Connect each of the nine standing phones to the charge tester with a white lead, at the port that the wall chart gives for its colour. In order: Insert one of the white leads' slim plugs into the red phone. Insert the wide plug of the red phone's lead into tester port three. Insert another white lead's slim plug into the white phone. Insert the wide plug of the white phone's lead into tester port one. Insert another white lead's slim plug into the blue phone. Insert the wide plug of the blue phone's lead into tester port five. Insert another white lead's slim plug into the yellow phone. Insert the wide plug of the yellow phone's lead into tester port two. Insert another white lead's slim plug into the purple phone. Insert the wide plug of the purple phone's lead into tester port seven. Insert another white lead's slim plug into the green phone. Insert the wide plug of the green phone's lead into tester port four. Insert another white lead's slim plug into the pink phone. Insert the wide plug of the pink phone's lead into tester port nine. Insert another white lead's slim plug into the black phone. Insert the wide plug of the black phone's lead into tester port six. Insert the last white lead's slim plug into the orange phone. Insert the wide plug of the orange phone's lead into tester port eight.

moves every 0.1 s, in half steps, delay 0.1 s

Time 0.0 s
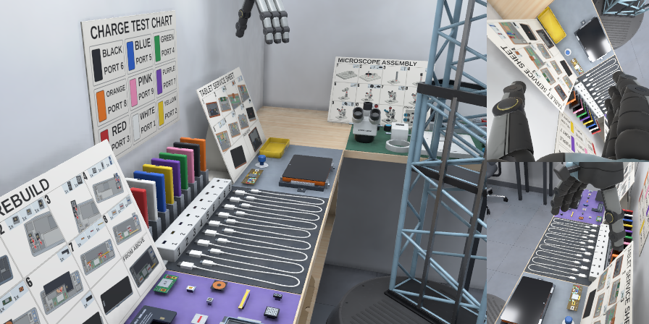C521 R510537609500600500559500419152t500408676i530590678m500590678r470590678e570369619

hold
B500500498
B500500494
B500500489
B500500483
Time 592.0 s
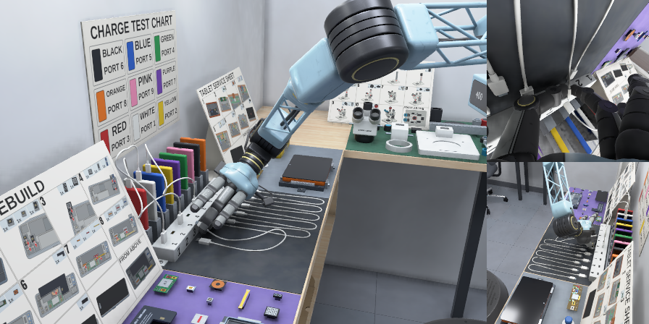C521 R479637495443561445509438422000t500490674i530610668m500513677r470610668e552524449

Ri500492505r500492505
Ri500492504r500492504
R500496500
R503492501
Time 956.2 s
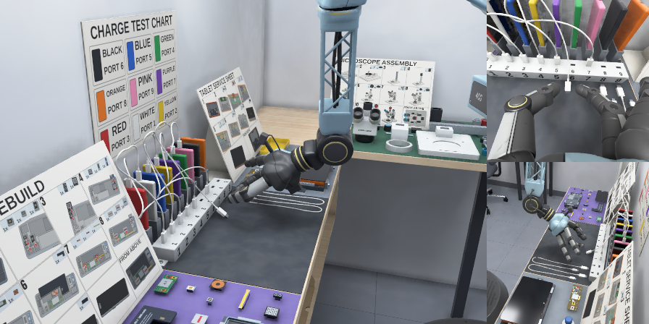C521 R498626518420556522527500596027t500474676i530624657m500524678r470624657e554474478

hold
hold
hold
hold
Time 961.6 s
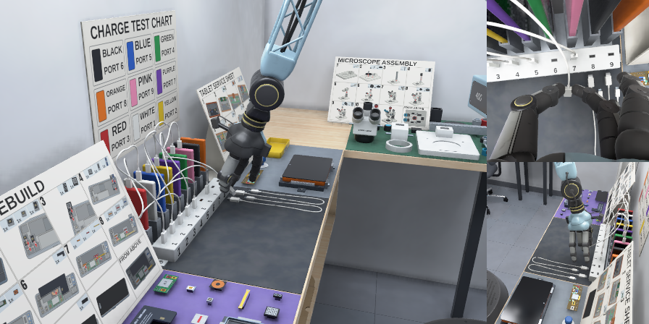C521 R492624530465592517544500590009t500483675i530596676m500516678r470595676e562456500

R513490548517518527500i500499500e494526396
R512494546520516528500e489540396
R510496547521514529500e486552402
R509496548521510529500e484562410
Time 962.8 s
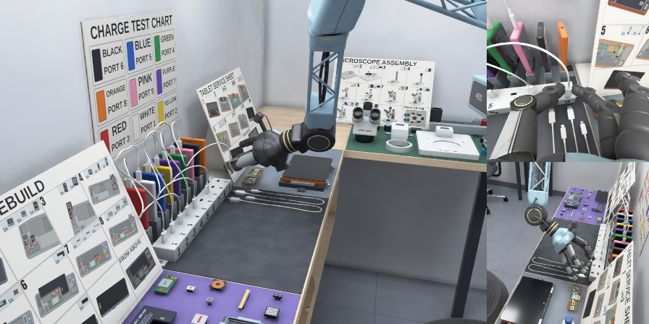C521 R494621556420546539544499590009t500484675i530595676m500516678r470595676e551487470

R495504507504480511500
hold
R501502497501498502500
Re500508491
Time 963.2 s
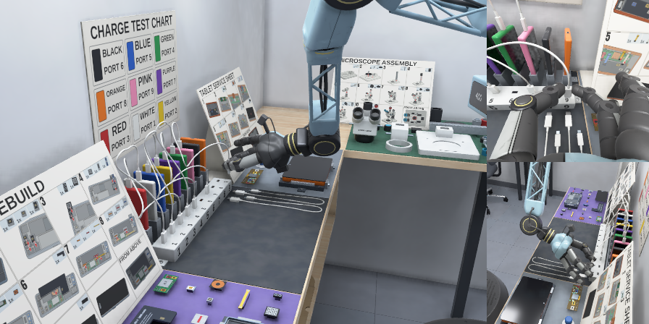C521 R493621557414540531533499594009t500484675i530595676m500516678r470595676e547495475

hold
R499500498
hold
hold
Rt500523489i500514493m500462479r500513493
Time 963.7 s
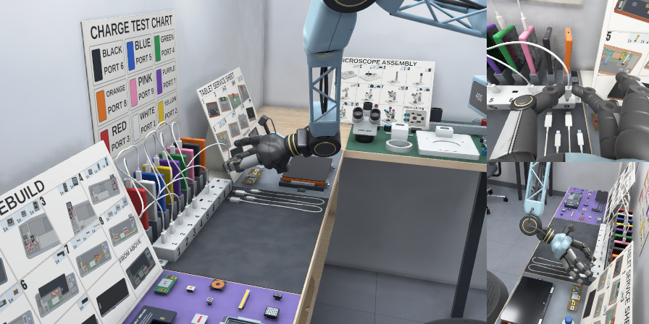C521 R493621557413539531533499594009t500484675i530595676m500516678r470595676e547496474

Ri500515492r500515492
Ri500515492r500515492
Ri500514490r500514491
Ri500514490r500514490
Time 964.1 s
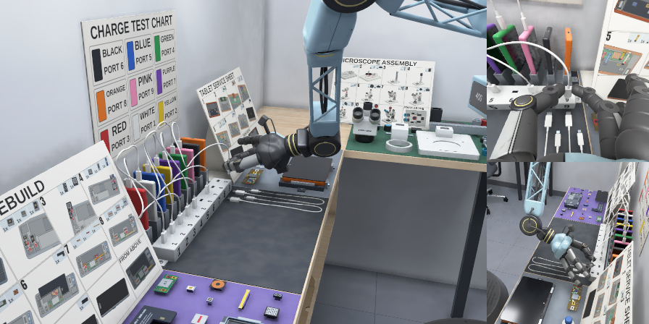C521 R493621557413539531533499594009t500484675i530610668m500516678r470610668e547496474

Ri500513489r500513490
Ri500510492r500510492
hold
hold
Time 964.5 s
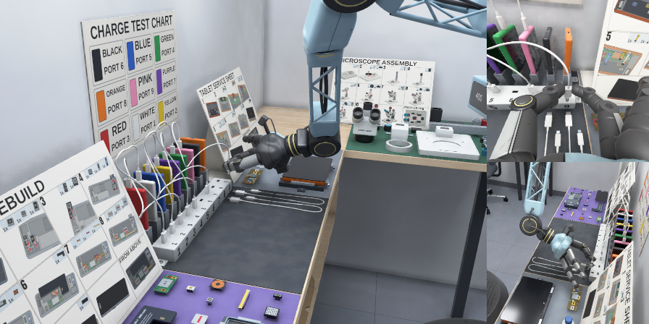C521 R493621557413539531533499594009t500484675i530625657m500516678r470625657e547496474

R491498508
R480500514498498501500
R471508514
R472514511
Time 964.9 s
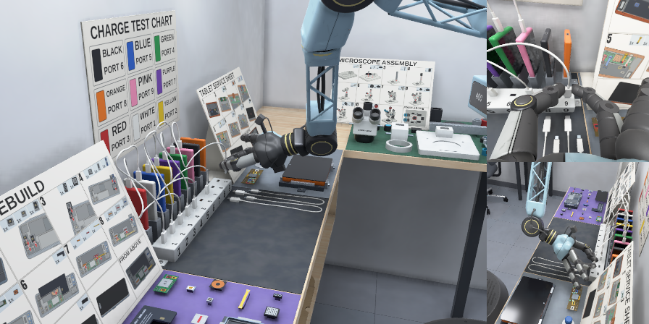C521 R490621559413539530533500595009t500484675i530627655m500516678r470626655e547496476

R476514507
R487512505e496514498
R495508503
hold
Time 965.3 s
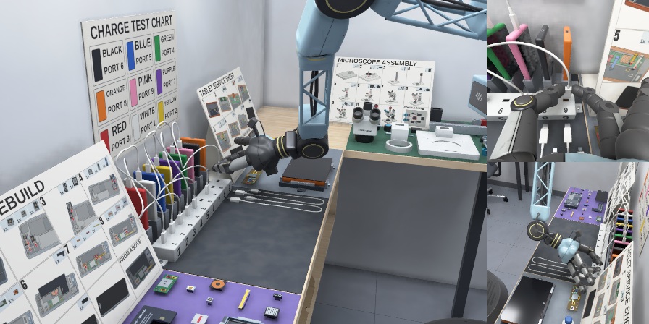C521 R485624560413539530532500595009t500484675i530627655m500516678r470626656e546499478

R500498500
hold
hold
R500500500
hold
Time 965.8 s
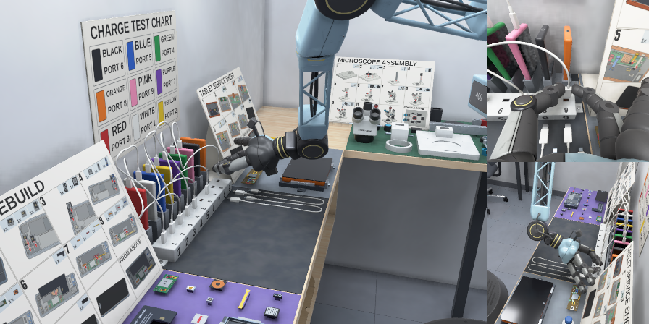C521 R485624560413539530532500595009t500484675i530627655m500516678r470626656e546500477

hold
R498510497500502500500
R495518496500504500500
R495514496
R499504498
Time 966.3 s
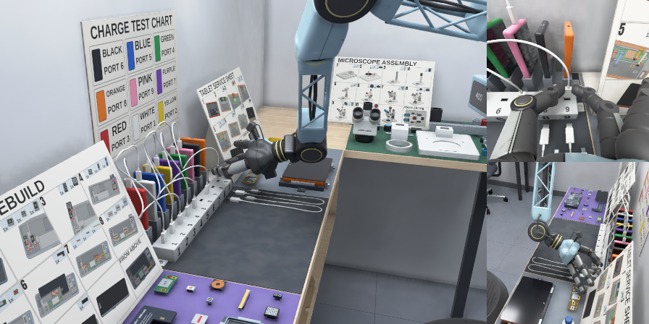C521 R485627559413539531534500594009t500484675i530627655m500516678r470626656e545501477

hold
hold
hold
R503500501
R504502500
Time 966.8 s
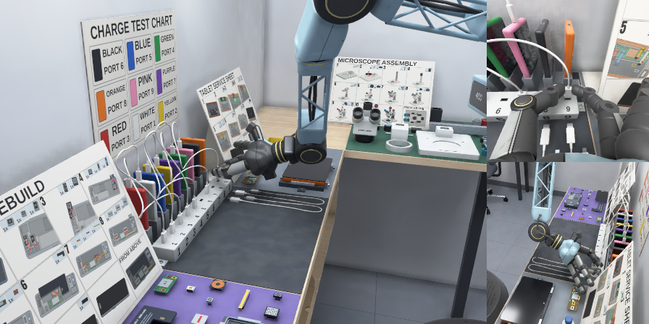C521 R485627559413539531534500594009t500484675i530626655m500516678r470626656e545501477

R503504501
R500506500
R498506501
R498504501
